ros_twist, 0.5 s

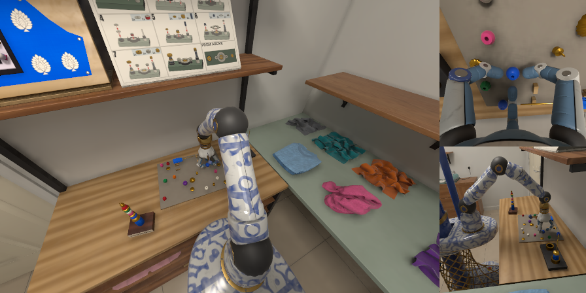R 555 -67 810, 0 -1 -100, 64 77 0, 36, tips 0 -26 133, 23 13 133, -23 13 132. Base. Camera 14 115 1501, 65 -32 -69, -44 -90 0

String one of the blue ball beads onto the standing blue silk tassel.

twist: {linear: {x: 0.000, y: 0.000, z: -0.037}, angular: {x: 0.00, y: 0.00, z: 0.00}}
gripper: {position: 0.022}
thumb: {thumb_x: 0.000, thumb_y: 0.013, thumb_z: 0.000}
index: {index_x: -0.013, index_y: -0.008, index_z: 0.000}
middle: {middle_x: 0.014, middle_y: -0.007, middle_z: 0.000}
cmd_vel: {linear: {x: 0.000, y: 0.000}, angular: {z: 0.000}}
